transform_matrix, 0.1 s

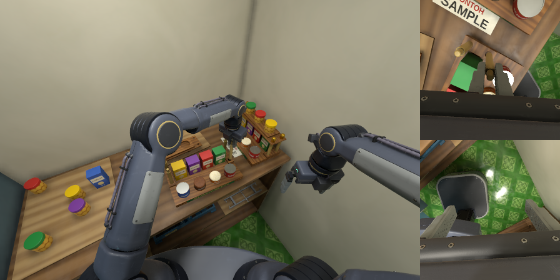R 310 -289 232, 0 0 -100, 0 -100 0, 110. L 574 -96 153, 10 -9 -99, -64 -77 1, 14. Base. Head 1 46. Camera 53 0 726, 69 1 -73, 1 -100 0
right matrix: 1.000 0.000 -0.002 0.310 0.000 -1.000 0.000 -0.289 -0.002 0.000 -1.000 0.232; gripper: 0.110
left matrix: 0.761 -0.641 0.101 0.574 -0.634 -0.768 -0.093 -0.096 0.138 0.007 -0.990 0.153; gripper: 0.014
base: 0.000 0.000 0.000
head: 0.013 0.811

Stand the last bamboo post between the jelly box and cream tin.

left matrix: 0.758 -0.644 0.107 0.574 -0.637 -0.765 -0.090 -0.096 0.140 0.000 -0.990 0.148; gripper: 0.000
